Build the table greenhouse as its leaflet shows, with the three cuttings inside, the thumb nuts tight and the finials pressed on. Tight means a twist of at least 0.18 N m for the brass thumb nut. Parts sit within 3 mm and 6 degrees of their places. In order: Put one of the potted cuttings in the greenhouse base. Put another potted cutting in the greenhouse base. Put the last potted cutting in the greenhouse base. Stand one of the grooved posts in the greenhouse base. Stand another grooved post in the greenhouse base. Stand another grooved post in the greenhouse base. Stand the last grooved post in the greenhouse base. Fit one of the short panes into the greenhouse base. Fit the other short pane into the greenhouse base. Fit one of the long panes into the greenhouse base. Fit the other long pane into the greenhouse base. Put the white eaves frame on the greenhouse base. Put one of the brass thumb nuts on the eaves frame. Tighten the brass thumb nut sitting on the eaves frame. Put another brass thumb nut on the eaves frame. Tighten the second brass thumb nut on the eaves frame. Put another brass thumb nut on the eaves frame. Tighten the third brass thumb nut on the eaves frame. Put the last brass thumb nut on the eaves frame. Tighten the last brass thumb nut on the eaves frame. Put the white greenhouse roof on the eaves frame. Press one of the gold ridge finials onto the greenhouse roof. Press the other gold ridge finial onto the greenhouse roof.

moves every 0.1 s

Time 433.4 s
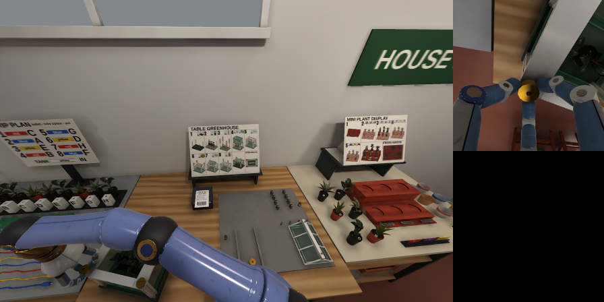C535 R380658294500600500595500469025t500479647i518510647m484510646e461593291

R501500500500544500500m504498500
R500500500500552500500i501501500m504498500
R500499500500554500500t500504498i494497498m503498498
R500499500500554501500t500508497i489494496m507493495
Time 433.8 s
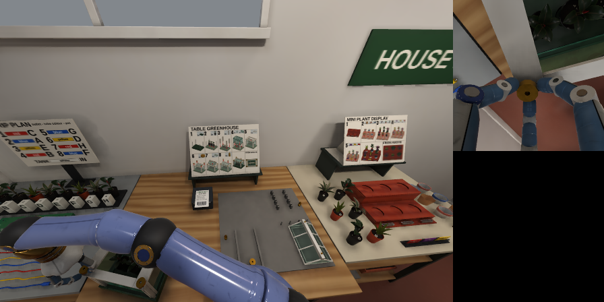C535 R380658294500600500547500412023t500478647i517510646m486509647e461592289

R501500501500554500500t500512496i486492494m511491493
R501499501500554500500i488493495
R501499500500554500500t500511496i490493495e500499499
R501499500500553500500
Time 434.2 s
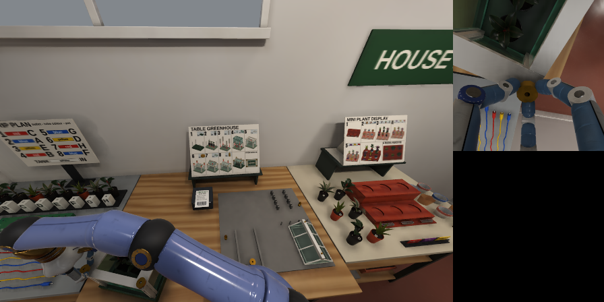C535 R380658294500600500469500405021t500480647i515510646m485509646e461591288

R501500500499553500500
R501500499500554501500
R502499499500554500500
R502499499499554500500
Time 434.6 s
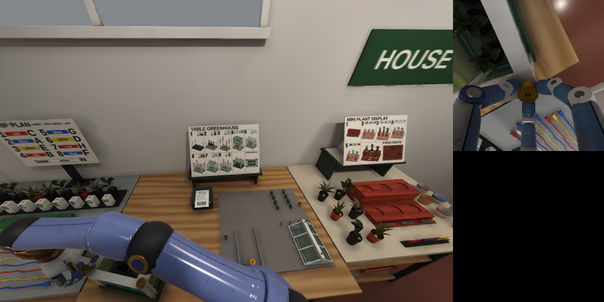C535 R379658294500600501410500457021t500480647i515510646m485509647e461590286

R501500499499554500500
R501500499500554500500
R501500499500554500500
R501500498500553500500t500509496i491492495m512491493
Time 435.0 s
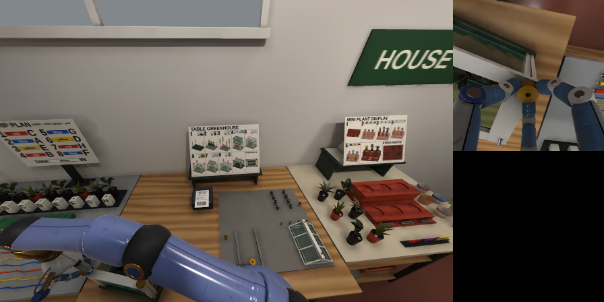C535 R379658295500600501407500536021t500480647i515510646m485509647e460590284

R501500498499553501500
R501500498499554501500
R501500498500554500500
R500500498500554500500
